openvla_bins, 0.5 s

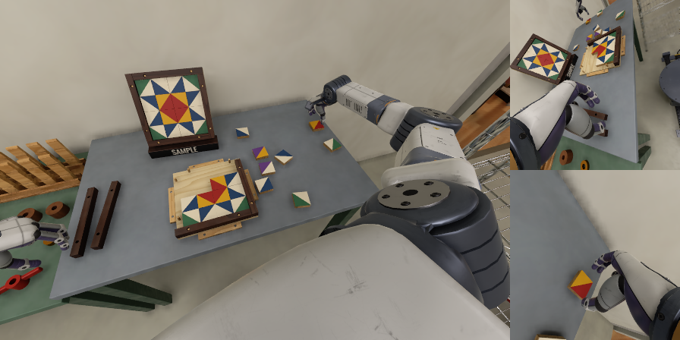R 280 -239 897, 27 53 80, -38 -71 59, 64, tips 15 8 124, 24 86 125, 7 86 125, -10 41 66, -21 39 59. L -466 187 450, -1 61 79, -65 60 -47, 38, tips 15 -20 125, 24 -74 125, 6 -73 125, -10 -40 66, -21 -39 59. Base. Head -35 52. Camera 1432, 0 -61 -79

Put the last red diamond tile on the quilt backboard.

131 134 141 133 138 146 170 128 128 128 128 128 128 128 128 128 128 128 128 128 128 128 128 128 128 128 128 128 101 128 128 128 128 128 128 128 128 128 128 128 128 128 128 128 128 128 128 128 128
